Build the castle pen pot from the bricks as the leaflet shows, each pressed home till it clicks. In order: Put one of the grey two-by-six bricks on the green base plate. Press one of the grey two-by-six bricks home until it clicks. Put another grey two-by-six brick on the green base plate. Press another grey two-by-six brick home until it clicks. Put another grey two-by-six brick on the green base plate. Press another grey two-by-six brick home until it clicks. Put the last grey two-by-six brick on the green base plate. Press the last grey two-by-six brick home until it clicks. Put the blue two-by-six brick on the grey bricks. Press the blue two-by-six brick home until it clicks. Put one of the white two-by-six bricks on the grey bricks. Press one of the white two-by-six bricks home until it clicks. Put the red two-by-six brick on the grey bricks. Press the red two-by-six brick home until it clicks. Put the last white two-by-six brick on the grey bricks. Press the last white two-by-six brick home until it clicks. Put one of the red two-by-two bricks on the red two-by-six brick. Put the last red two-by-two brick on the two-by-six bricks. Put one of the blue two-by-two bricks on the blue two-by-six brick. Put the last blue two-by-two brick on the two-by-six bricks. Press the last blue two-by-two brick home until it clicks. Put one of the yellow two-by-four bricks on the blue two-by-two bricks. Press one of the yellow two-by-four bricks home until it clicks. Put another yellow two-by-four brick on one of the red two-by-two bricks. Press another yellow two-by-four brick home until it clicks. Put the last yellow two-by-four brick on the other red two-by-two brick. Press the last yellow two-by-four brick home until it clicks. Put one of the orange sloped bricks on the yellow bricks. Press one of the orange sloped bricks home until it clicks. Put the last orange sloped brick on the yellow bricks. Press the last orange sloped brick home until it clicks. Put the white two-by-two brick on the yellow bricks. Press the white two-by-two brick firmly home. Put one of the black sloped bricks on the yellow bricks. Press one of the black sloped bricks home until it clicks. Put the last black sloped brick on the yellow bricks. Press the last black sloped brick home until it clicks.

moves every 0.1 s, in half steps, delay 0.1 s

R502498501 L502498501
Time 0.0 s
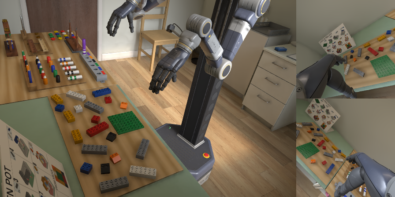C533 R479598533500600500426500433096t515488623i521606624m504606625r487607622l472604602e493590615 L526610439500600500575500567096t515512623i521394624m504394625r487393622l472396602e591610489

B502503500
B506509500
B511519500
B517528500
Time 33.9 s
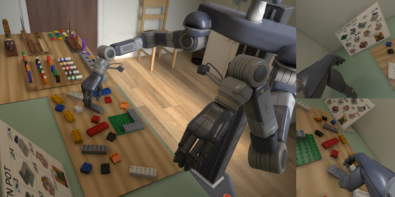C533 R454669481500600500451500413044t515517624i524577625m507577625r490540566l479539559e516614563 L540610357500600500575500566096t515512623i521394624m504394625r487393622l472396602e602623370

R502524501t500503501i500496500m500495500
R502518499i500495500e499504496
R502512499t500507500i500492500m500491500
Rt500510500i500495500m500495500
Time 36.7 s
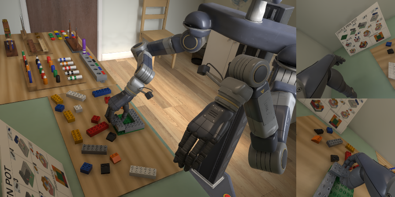C533 R485670450499600499412498453026t515526624i524567625m506567626r490543556l478542551e506626543 L540610357500600500575500566096t515512623i521394624m504394625r487393622l472396602e602623371

R504512501
R500504500
R498502501
R499502502t501519494i499491497m499490496
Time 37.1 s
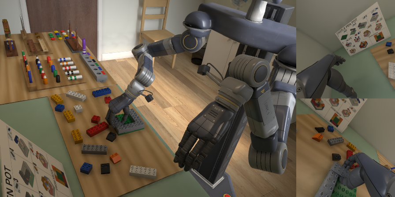C533 R485672450499600499412498453026t515525624i523567626m507567626r490543556l478542551e507627543 L541609357500600500575500566096t515512623i521394624m504394625r487393622l472396602e602623371

R500502506
R504504505t501519495
R505504503t501522494i499490497m499489496
R504506501t502525492i499488496m499487495
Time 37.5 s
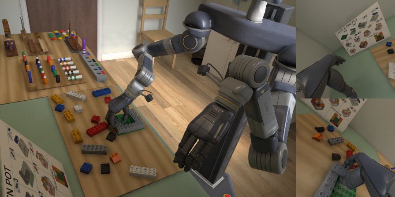C533 R485672450498600499412498453026t515526624i524567625m506567625r490543556l478542551e507627543 L540610357500600500575500566096t515512623i521394624m504394625r487393622l472396602e602623371

Ri498487496
Rt502525492
Rt502526492m500486495
Rt502527491
Rt502520494i499490497m500489496
Rt500507498i500497499m499496499
Rt500499500i500501500m499501500
Rt500498500i500502500m500502500
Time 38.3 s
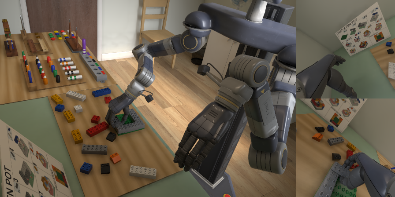C533 R485672450498600499412498453027t515525624i523568625m506567625r490543556l478542551e507627543 L540610357500600500575500566096t515512623i521394624m504394625r487393622l472396602e602623371

Rt500497500i500503500m500503500
Rt500496500i500503500m500503500
Rt500497500
Rm500502500r500499502l500499501
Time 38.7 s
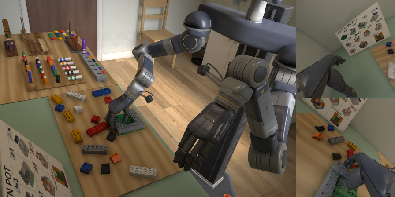C533 R485673451499600499412498453035t515522624i523571625m506571625r490543556l478542551e507627543 L540610357500600500575500566096t515512623i521394624m504394625r487393622l472396602e602623371

R502498499i500501500r500498505l501497503
Rr500499504l500499504
R502496499r500498506l500499503
Rr500499505l501499505
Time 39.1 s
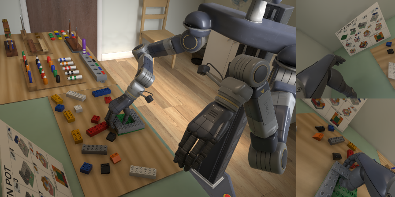C533 R485673450499600499412498453037t515521624i523572625m506573625r490542560l478540554e507627543 L540610357500600500575500566096t515512623i521394624m504394625r487393622l472396602e602623371

R502492501r500499505
R502476501r500500502l501500504e489486497
R503462503501500498500r500500501e482480497
R518470514506500490500e486482496
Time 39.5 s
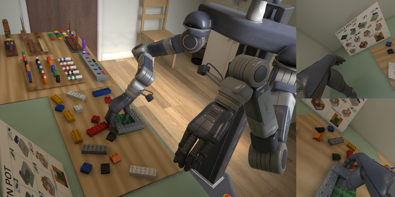C533 R486669450499600499412499453037t515521624i523573625m506573625r490540565l479539559e505625542 L540610357500600500575500566096t515512623i521394624m504394625r487393622l472396602e602623371

R535488519510500483500
R527500513508500485500
R510508506
R502514501
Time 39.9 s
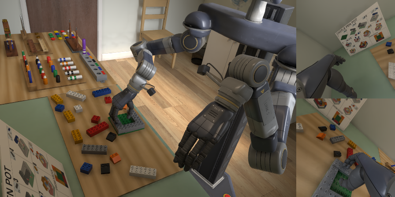C533 R491667453509600504412510453037t515521624i523573625m506573625r490540566l479539560e505624542 L540610357500600500575500566096t515512623i521394624m504394625r487393622l472396602e602623370

R502518501
R505524503
R505530505i500502500m501502501
R507536504i501503501m501503502
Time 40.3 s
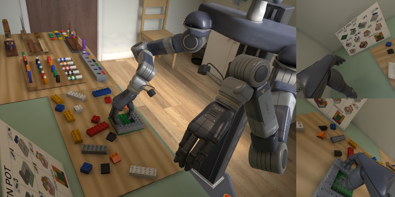C533 R490668453507600503412507453035t515521624i523570625m506571623r490540566l479539560e506625543 L541609357500600500575500566096t515512623i521394624m504394625r487393622l472396602e602623371

R507540504i501504501m501504503
R504536501i501505502
R500534500i501507502m501505504
R500534500i501508502m501507505
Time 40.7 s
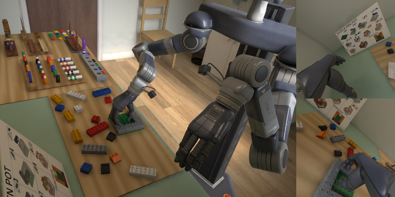C533 R490670453505600502412505453033t515521624i523568624m506569622r490540566l479539560e506626543 L541609357500600500575500566096t515512623i521394624m504394625r487393622l472396602e602623371

Ri501510502
Ri501512503m501511506
Ri501514502m502512506
R505530503i501515502m502513506
R510506507i501516502m502514506e496492499
R514482506504498493500t500497500i501520502m502518506e489484499
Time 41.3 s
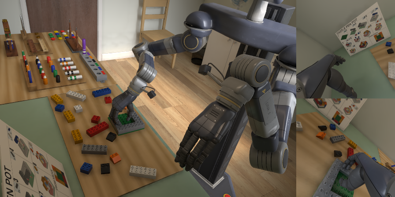C533 R490669453505600503412506453035t515521624i523570625m506570624r490540566l479539560e506625543 L541609357500600500575500566096t515512623i521394624m504394625r487393622l472396602e602623371

R498474484501484496500t500496500i501516500m501515503
R480472460499466498500i500506499m500508500
R466476437499446502500i500493499m499497498
R456486417497432503500i499490499m499491497
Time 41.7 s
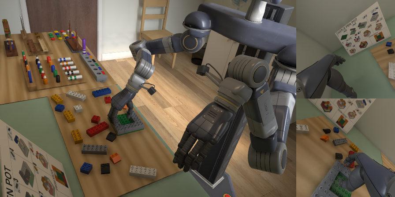C533 R488664448507600505422508438055t514517624i524587626m508587628r490540566l479539560e500619539 L540610357500600500575500566096t515512623i521394624m504394625r487393622l472396602e602623370

R447494407495424504500i499492500m499491498
R444500406493422504500m499495498
R445504410492426502500i500498500
R449508417492432502500
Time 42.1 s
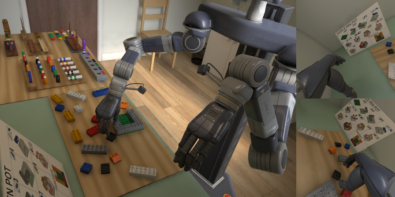C533 R476663427502600504468505405046t515517624i523577626m506577625r490540566l479539560e493613525 L540610357500600500575500566096t515512623i521394624m504394625r487393622l472396602e602623370

R463516434492446502500
R474522453494462502500
R487516477496480501500e498504463
hold
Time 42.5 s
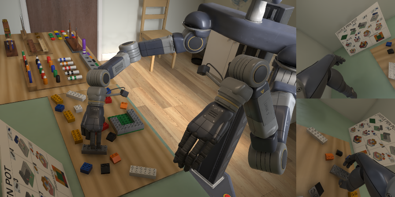C533 R468667414501600501504500400045t515517624i524576625m506577625r490540566l479539560e491615512 L540610357500600500575500566096t515512623i521394624m504394625r487393622l472396602e602623370

hold
R501498502500500500500
R502500501
hold
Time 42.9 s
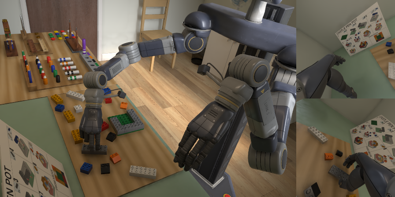C533 R468667414501600500505500400045t515517624i524576625m506577625r490540566l479539560e491614512 L540609357500600500575500566096t515512623i521394624m504394625r487393622l472396602e602623370

R501508502
R498518501
R500524500
R502526499t500502500i500497500m500497500
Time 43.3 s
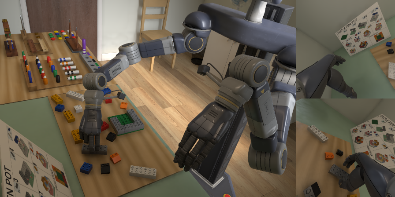C533 R467670414501600500505500400045t515517624i524576625m506577625r490540566l479539560e492616511 L540610357500600500575500566096t515512623i521394624m504394625r487393622l472396602e602623370

R502522501t500504500i500495500m500496500
R502514501t500507500i500493500m500493500
Rt500511500i500490500m500490500
R502502501t501507499i500497499m500497499l500500499
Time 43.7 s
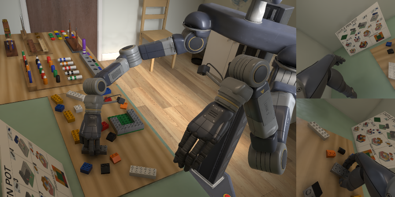C533 R467674414501600500505500400034t515522624i524570625m506571625r490540566l479539560e493618511 L540610357500600500575500566096t515512623i521394624m504394625r487393622l472396602e602623370

R502500501t502518496i499492498m500492498r500500497l500500498
R503494503t503530490i498486496m500488495l500500497
R507472517498498501500t503531488i498484495m500485494r500500497
R512448534499492502500t503532487i498481494m499483493r500500497l501501497e495480535
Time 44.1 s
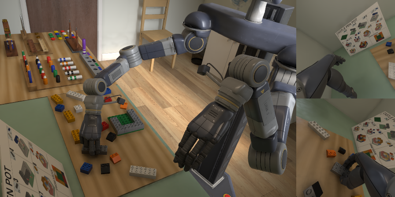C533 R468673414501600500505500400026t515527624i524568625m506568625r490540563l479539557e493618513 L540610357500600500575500566096t515512623i521394624m504394625r487393622l472396602e602623370

R522444564501486502500e500480558
R532456591500480500500t504531488r500500497l501501498e510492578
R536470604499476498500t504530489i498482495m500484494r500501497l500500498e522506585
R537482608501476498500t503528490i498484496m500485495l500500498e530508583
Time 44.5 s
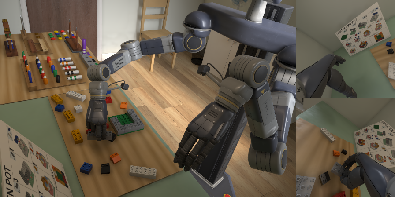C533 R473663430499600499517499401025t515527624i524567625m506568625r490540560l479540554e495616529 L540610357500600500575500566096t515512623i521394624m504394625r487393622l472396602e602623370

R537490608502476499500t503526491i498486496m499487495r500501497l500500498e535508579
R539498607502474499500t503523492i498487496m499488495l500501498e542510575
R538504606501476498500t502520494i498488497m499489496e547512570
R534510598499478498500t502519495i498489497m500490497r499501499e547510562
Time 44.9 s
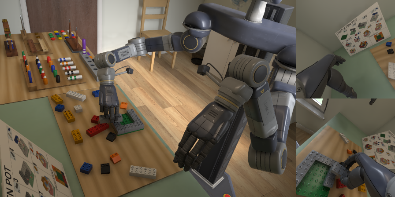C533 R481661453500600500535500406026t515526624i524567625m506567625r490541557l479541552e504618547 L540609357500600500575500566096t515512623i521394624m504394625r487393622l472396602e602623371

R528516577500482500500l500501499
R519520553502486499500m500491497r500502499
R512514528t502520494i499490497
hold
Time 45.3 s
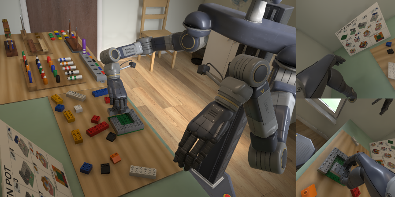C533 R486665469500600500546500411026t515526624i523567625m506567625r490543556l478542551e512620555 L540610357500600500575500566096t515512623i521394624m504394625r487393622l472396602e602623370

R502500501t502521493i499489497m499490496
Rt503523493
Rt503524492i499488496m499489495
R498502499t503525492m500488496
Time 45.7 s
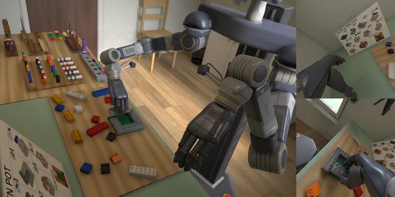C533 R486665469500600500546500411026t515526624i524567625m506567625r490543556l478542551e512620555 L540610357500600500575500566096t515512623i521394624m504394625r487393622l472396602e602623370

R493508498499502498500i498487496
R495518497t503526491
R500524500m499488495
R504524501
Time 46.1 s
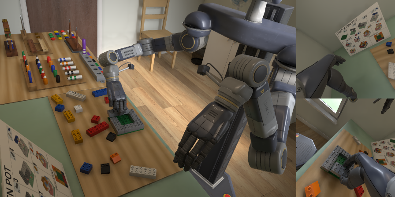C533 R485669469501600500545499411026t515526624i523567625m506567625r490543556l478542551e512622554 L540610357500600500575500566096t515512623i521394624m504394625r487393622l472396602e602623370

R506520500
R508512500t502525492
R506504498
R501500498
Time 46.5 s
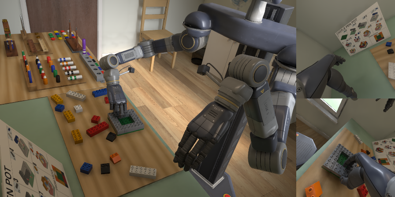C533 R485672468501600500545499411026t514526624i523567625m506567625r490543556l478542551e513624553 L540610357500600500575500566096t515512623i521394624m504394625r487393622l472396602e602623370

R499500498t503524492i499488497m500489496
R498500501
R499500502
R501502504t502523493
R503506503
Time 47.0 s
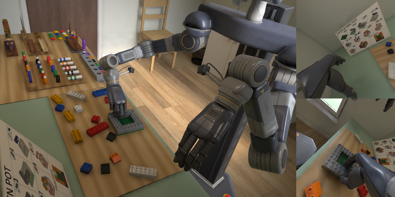C533 R485672469501600500545499411026t515526624i524567625m507567625r490543556l478542551e513624553 L540610357500600500575500566096t515512623i521394624m504394625r487393622l472396602e602623370

Rt502522493m499489496
hold
Ri499488497
hold
Rt502518495i499490498m500491497
Rt501507498i499496499m500496499
Rt500499500i500501500m500501500
Rt500498500i500502500m500502500
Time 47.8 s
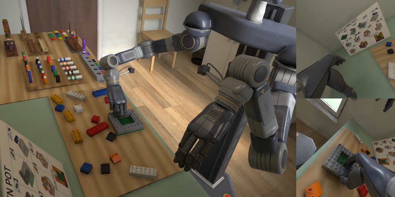C533 R485672468501600499545499411027t515525624i524568626m506568625r490543556l478542551e513624553 L540610357500600500575500566096t515512623i521394624m504394625r487393622l472396602e602623370

Rt500497500i500503500m500503500
Rt500496500i500504500m500504500
hold
Rr500499502l500499501
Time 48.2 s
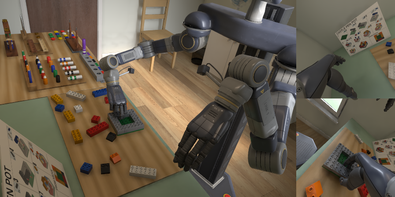C533 R485673469501600500545499411035t515522624i524572626m506572625r490543556l478542551e513624553 L540610357500600500575500566096t515512623i521394624m504394625r487393622l472396602e602623370

Rr500498504l500499503
Rr500496505l501498506
R502496499r500498506l500499504
R502494499r500500504
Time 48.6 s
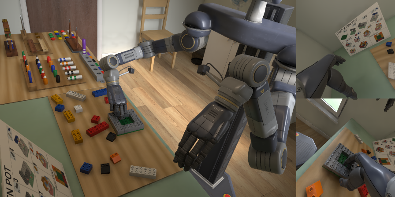C533 R485673469501600500545499411038t515521624i524573626m506573625r490540560l478540555e513624553 L540610357500600500575500566096t515512623i521394624m504394625r487393622l472396602e602623370

R502492501r500501503l500500502
R502478501r500500502e492484502
R501464502r500500502e488476503
R490470515509500504500r500500502l500500502
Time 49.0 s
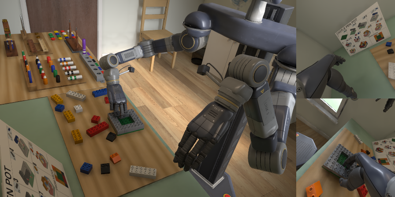C533 R485669469501600500545499411038t515521624i524573626m506573625r490540564l478540557e512621554 L540610357500600500575500566096t515512623i521394624m504394625r487393622l472396602e602623371

R479486529517500510500
R483498521512500507500
R496508509l501499501
R502514501
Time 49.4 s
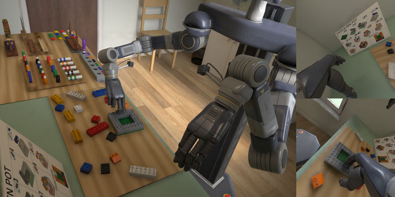C533 R482667473497600508545509411038t515521624i524573626m506573625r490541566l478540559e510618555 L540610357500600500575500566096t515512623i521394624m504394625r487393622l472396602e602623371

R502518499501500502500
R502522501
R500528506i500503500
R498534507m500503502
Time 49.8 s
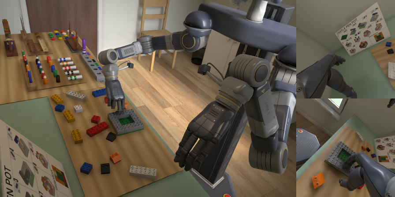C533 R482668473496600507545508411034t515521624i524569625m506570623r490540566l479539560e511619555 L541609357500600500575500566096t515512623i521394624m504394625r487393622l472396602e602623371

R498538509i500506501m500504503
R501536504m500505504
R502534499i500508502m501506504
R502534499i500510502m501508505
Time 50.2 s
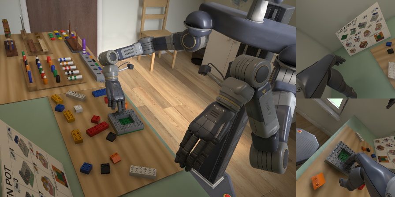C533 R482669473497600505545506411032t515521624i523567624m506568622r490540566l479539560e511620554 L541609357500600500575500566096t515512623i521394624m504394625r487393622l472396602e602623371

Ri500512503m501510506
Ri501514503m501512506
R501534502i501516503m501513506
R501532502i501517503m501515507
R496510509i501518503m501516507e490486501
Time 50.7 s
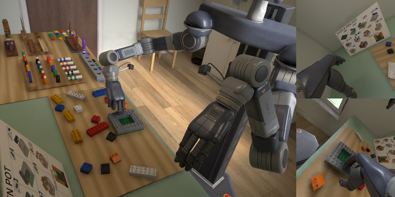C533 R482669473496600505545506411032t515521624i523567624m506568623r490540566l479539560e511620554 L541609357500600500575500566096t515512623i521394624m504394625r487393622l472396602e602623371

R492486515i501519502m502516506
R487484499i501515501m501513504
R484490480504500499500
R489498482i500493499m500503500
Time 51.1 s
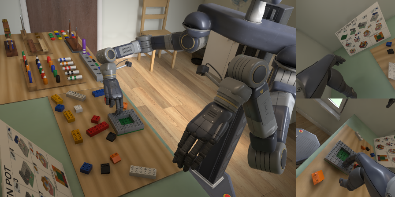C533 R479667472497600508545508411049t515520624i524586627m507582629r490540566l479539560e508617553 L540610357501600500575500566096t515512623i521394624m504394625r487393622l472396602e602623370

R498506494i499488499m500500499
R502514501m499497498
R502520501i500495499m499496498
R501524502m499497499
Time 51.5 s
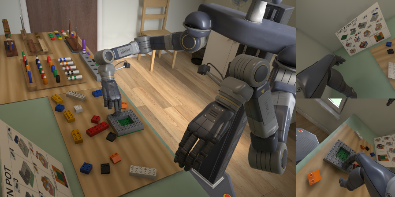C533 R478668471497600508545508411040t515520624i524574626m507577626r490540566l479539560e508618552 L541609357500600500575500566096t515512623i521394624m504394625r487393622l472396602e602623370

R499530504m499498500
R498534507
R494540510m499501502
R496540507i500503502
